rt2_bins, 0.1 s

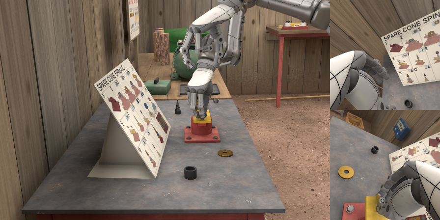R 616 -27 98, 0 0 -100, 49 87 0, 9, tips 16 37 134, 26 63 135, 7 61 135, -11 47 60. L 621 190 307, 0 -1 -100, -94 -35 1, 54, tips 13 -16 134, 25 -86 136, 7 -86 135, -11 -44 72. Base. Camera 671 1179 474, 5 -96 -29, -100 -5 -3

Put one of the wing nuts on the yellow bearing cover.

0 128 128 128 128 128 128 255 128 120 130 129 132 129 128 133 130 128 128 128 128 128 128 128 128 128 123 128 128 128 128 128 128 128 128 128 128 128 128 128 128 128
